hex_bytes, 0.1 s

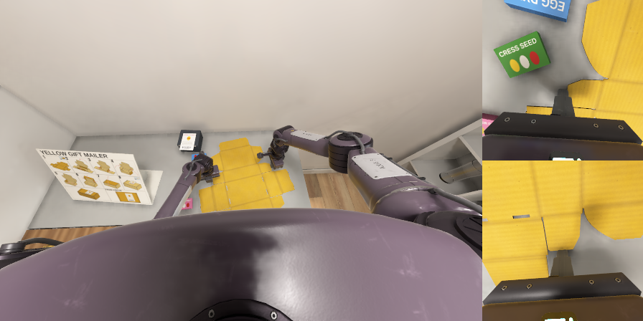R 180 831 402, 2 100 0, -25 0 97, 0. L -166 831 315, -2 100 0, 97 2 25, 0. Base. Camera 843, 0 89 46, 100 0 0

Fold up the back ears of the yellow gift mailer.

8068027DC800800800FF28048037DC800800800FFF800800800
